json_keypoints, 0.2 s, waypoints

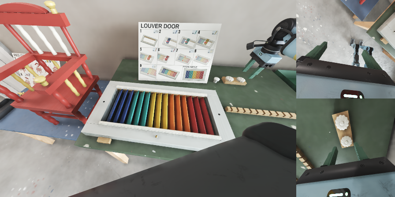R 491 -687 923, 2 0 -100, 92 -39 1, 52. L 341 351 1029, 0 0 -100, 0 -100 0, 110. Base. Camera 203 -21 1259, 61 -18 -77, -28 -96 0
{"right": {"points": [489.3, -686.6, 1043.4, 457.9, -672.3, 922.9, 524.5, -700.9, 923.9]}, "left": {"points": [341.1, 351.1, 1148.9, 341.3, 286.1, 1028.9, 341.1, 416.1, 1028.9]}, "base": [0.0, 0.0, 0.000]}

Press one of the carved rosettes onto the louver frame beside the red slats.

{"right": {"points": [490.0, -689.6, 1029.7, 459.3, -676.4, 908.9, 525.7, -705.2, 910.6]}, "left": {"points": [341.0, 351.5, 1149.0, 341.1, 286.5, 1029.0, 340.9, 416.5, 1029.0]}, "base": [0.0, -0.1, 0.000]}
